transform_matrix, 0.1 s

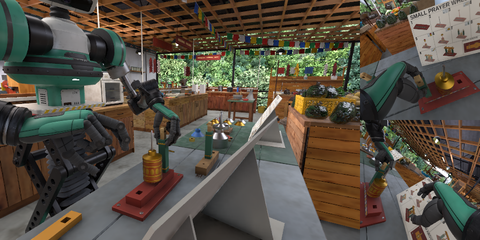R 459 -241 195, 37 45 -81, 52 62 59, 56, tips 15 12 124, 24 82 125, 6 83 125, -10 40 66, -21 39 60. L 429 34 144, 4 -34 -94, -100 -4 -2, 20, tips 16 -28 124, 23 -63 125, 6 -63 125, -10 -43 56, -22 -42 51. Base. Camera 730 -495 336, -41 89 -19, 91 42 1
right matrix: -0.767 0.522 0.372 0.459 0.641 0.619 0.453 -0.241 0.007 0.586 -0.810 0.195; gripper: 0.056; thumb: 0.015 0.012 0.124; index: 0.024 0.082 0.125; middle: 0.006 0.083 0.125; ring: -0.010 0.040 0.066; little: -0.021 0.039 0.060
left matrix: 0.030 -0.999 0.037 0.429 -0.939 -0.040 -0.342 0.034 0.343 -0.024 -0.939 0.144; gripper: 0.020; thumb: 0.016 -0.028 0.124; index: 0.023 -0.063 0.125; middle: 0.006 -0.063 0.125; ring: -0.010 -0.043 0.056; little: -0.022 -0.042 0.051
base: 0.000 0.000 0.000

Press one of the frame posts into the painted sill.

right matrix: -0.767 0.522 0.372 0.459 0.641 0.619 0.453 -0.241 0.006 0.586 -0.810 0.196; gripper: 0.057; thumb: 0.015 0.011 0.124; index: 0.024 0.083 0.125
left matrix: 0.030 -0.999 0.035 0.429 -0.939 -0.041 -0.342 0.034 0.343 -0.022 -0.939 0.136; gripper: 0.005; thumb: 0.020 -0.059 0.112; index: 0.021 -0.046 0.119; middle: 0.006 -0.048 0.118; little: -0.021 -0.041 0.051
